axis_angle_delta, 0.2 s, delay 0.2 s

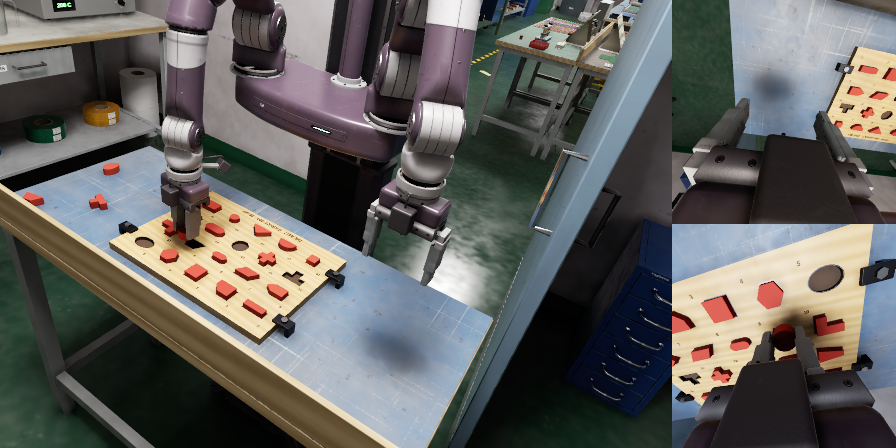R 382 -89 65, 0 -1 -100, -6 -100 1, 32. L 372 381 235, 1 0 -100, 0 -100 0, 94. Base. Camera 953 564 682, -74 -39 -55, -54 83 15

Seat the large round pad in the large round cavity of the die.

right position: -7.0 7.4 -0.5; rotation: -0.18 0.59 0.79 4.7; gripper: 2.2
left position: 0.0 0.0 0.0
base: 0.0 0.0 0.0
